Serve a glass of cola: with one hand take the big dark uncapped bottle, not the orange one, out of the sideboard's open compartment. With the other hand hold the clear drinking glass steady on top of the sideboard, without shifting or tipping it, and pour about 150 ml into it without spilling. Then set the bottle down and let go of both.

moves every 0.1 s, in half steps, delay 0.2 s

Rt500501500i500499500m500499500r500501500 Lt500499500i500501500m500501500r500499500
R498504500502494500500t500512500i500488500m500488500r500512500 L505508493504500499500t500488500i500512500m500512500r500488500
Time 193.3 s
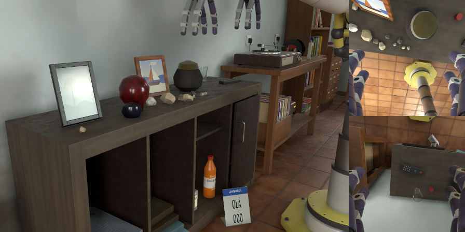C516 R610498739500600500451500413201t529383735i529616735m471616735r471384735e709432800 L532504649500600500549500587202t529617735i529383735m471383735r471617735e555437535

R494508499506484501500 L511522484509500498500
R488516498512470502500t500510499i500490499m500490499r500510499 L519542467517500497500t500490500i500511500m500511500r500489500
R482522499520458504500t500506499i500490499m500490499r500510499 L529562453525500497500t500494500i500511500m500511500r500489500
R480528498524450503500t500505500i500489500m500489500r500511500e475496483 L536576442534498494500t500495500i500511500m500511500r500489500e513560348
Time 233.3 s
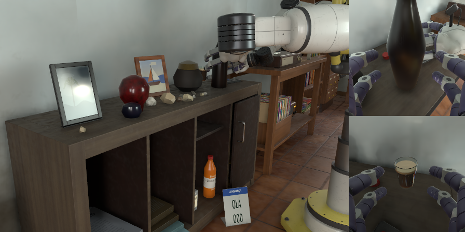C516 R561566750411531534536500593110t530432734i529568735m471567734r471432735e690470797 L567549695482546587598501520139t530582734i529417734m471418735r471582735e550505510

R564446486 L514438436
R547458489 L513438441
R525478495 L511452453
L506466471
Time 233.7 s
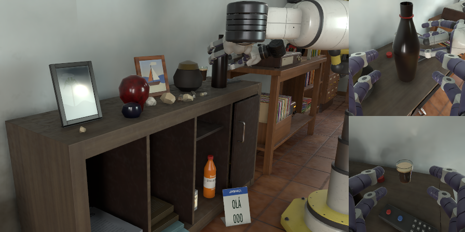C516 R576554746411531534536500593110t530432734i529568735m471567734r471432735e700462800 L570537681481545587598501520139t530582734i529417734m471418735r471582735e554497496

L503478484
hold
L500498500
R500500500
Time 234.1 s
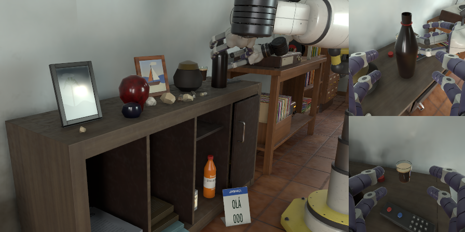C516 R578553745412531535536499593110t530432734i529568735m471567734r471432735e702460801 L572530676482546587598501520139t530582734i529417734m471418735r471582735e558492488

hold
hold
hold
hold
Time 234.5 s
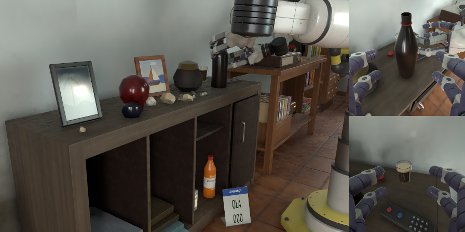C516 R578553745412531535537499593110t530432734i529568735m471567734r471432735e702460800 L572530676482546587598501520139t530582734i529417734m471418735r471582735e558492488

hold
hold
hold
hold
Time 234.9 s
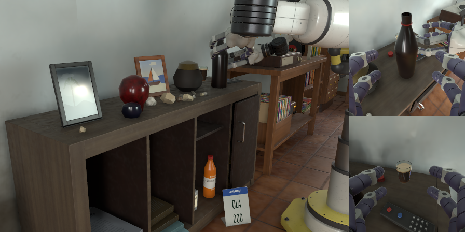C516 R578553745412531535537499593110t530432734i529568735m471567734r471432735e701460800 L572530676482546587598501520139t530582734i529417734m471418735r471582735e558492488

hold
hold
hold
hold
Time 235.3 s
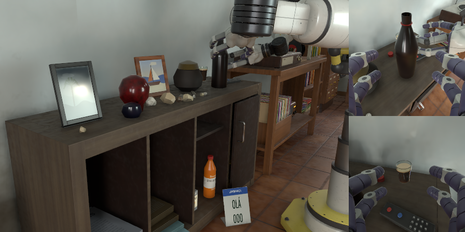C516 R578553745412531535537499593110t530432734i529568735m471567734r471432735e701460800 L572530676482546587598501520139t530582734i529417734m471418735r471582735e558492488

hold
hold
hold
hold
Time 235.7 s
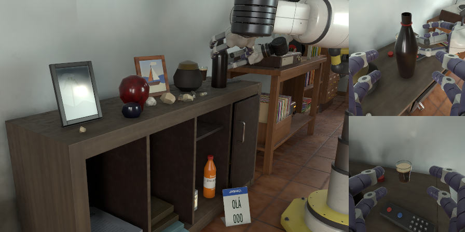C516 R578553745412531535537499593110t530432734i529568735m471567734r471432735e701460800 L572530676482546587598501520139t530582734i529417734m471418735r471582735e558492488

done
